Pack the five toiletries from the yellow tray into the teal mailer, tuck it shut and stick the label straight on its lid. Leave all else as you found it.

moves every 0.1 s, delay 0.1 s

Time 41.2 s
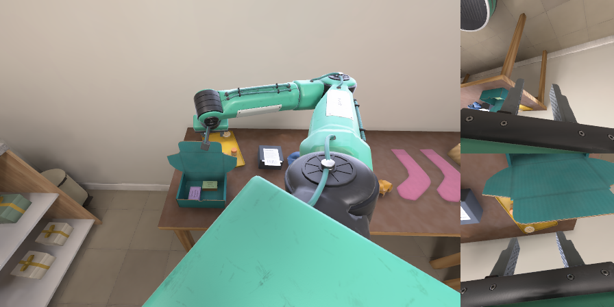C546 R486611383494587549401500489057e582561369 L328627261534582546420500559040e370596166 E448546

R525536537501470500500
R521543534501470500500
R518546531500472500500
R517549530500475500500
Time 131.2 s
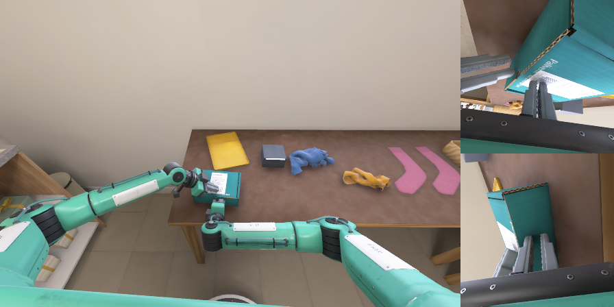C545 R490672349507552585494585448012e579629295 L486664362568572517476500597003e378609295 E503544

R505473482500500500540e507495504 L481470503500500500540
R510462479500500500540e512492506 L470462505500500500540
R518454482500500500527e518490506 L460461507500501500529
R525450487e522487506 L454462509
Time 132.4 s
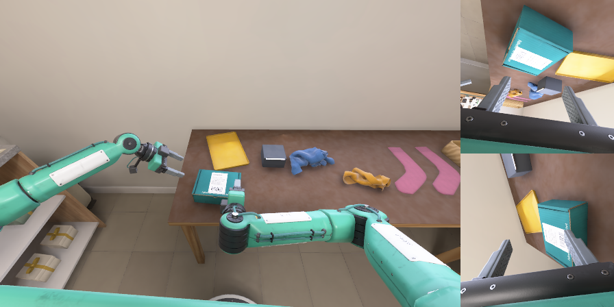C545 R507635337507553585495585448080e595619300 L452633368568572517476500597080e359590285 E503544

hold
hold
hold
hold
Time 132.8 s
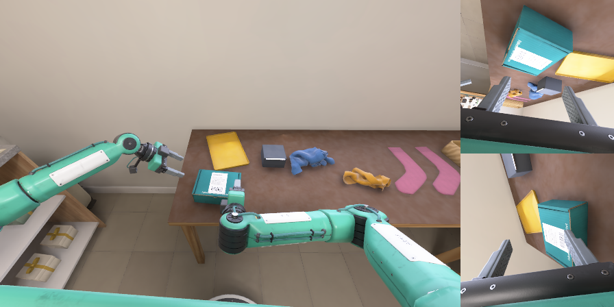C545 R507635337507553585495585448080e594619300 L452633368568572517476500597080e359590285 E503544

hold
hold
hold
hold
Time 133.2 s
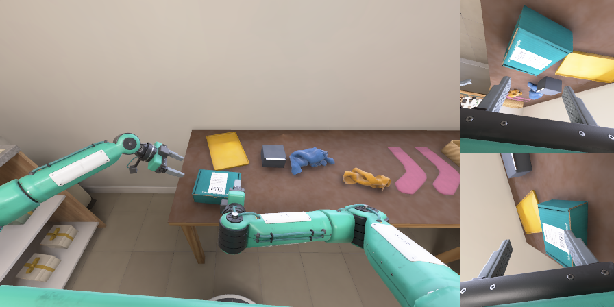C545 R507635337507553585495585448080e594619300 L452634368568572517476500597080e359590285 E503544

done
